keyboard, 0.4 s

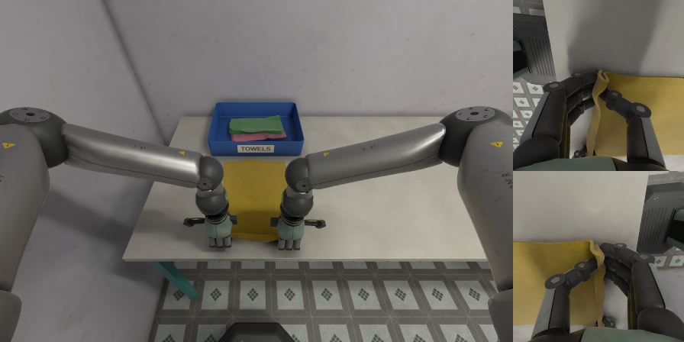R 96 654 292, -1 100 4, 1 4 -100, 5, tips 0 -9 141, 23 11 145, 0 14 146, -23 12 145. L -109 653 299, 0 100 5, -1 -5 100, 4, tips 0 8 142, 23 -10 145, 0 -13 146, -23 -10 145. Base. Head 0 48. Camera 672, 0 75 67, 100 0 0

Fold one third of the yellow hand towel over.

R> w2 x5 thumb 0 5 -1 index 0 -3 -1 middle 0 -4 -1 ring 0 -4 0 L> f1 w2 x4 thumb 0 -2 0 index 0 2 -1 middle 0 3 0 ring 0 2 -1
